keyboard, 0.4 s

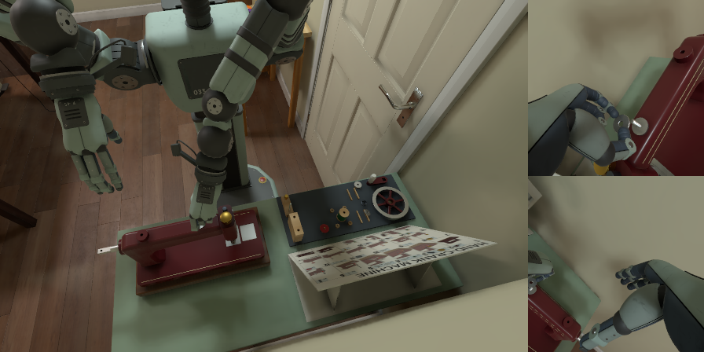R -249 371 262, 0 100 0, 24 0 -97, 81, tips 13 -10 103, 18 89 104, 3 90 105, -11 90 102. L -150 591 256, -17 99 2, 11 -1 99, 10, tips 15 -23 91, 15 -54 91, 6 -38 54, -8 -35 48. Base. Camera 849, 0 85 53, 100 0 0

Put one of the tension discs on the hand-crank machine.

L> a9 f5 s3 x10
